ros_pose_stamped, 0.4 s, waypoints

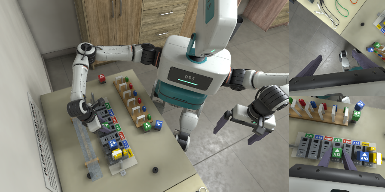R 421 -327 66, -28 28 -92, 71 70 0, 42. L 382 220 281, 0 0 -100, 0 -100 0, 128. Base. Camera 826 -85 952, -60 -10 -80, -30 95 10
right_pose: {position: {x: 0.4211, y: -0.3267, z: 0.0662}, orientation: {x: -0.379, y: -0.903, z: -0.076, w: 0.187}}
right_gripper: {position: 0.0419}
left_pose: {position: {x: 0.3819, y: 0.2196, z: 0.2805}, orientation: {x: 1.000, y: 0.000, z: 0.000, w: 0.000}}
left_gripper: {position: 0.1280}
base: {forward: 0.0000, left: 0.0000, turn_left: 0.000}

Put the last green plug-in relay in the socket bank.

right_pose: {position: {x: 0.4214, y: -0.3270, z: 0.1820}, orientation: {x: -0.379, y: -0.903, z: -0.077, w: 0.188}}
left_pose: {position: {x: 0.3819, y: 0.2196, z: 0.2801}, orientation: {x: 1.000, y: 0.001, z: 0.000, w: 0.000}}
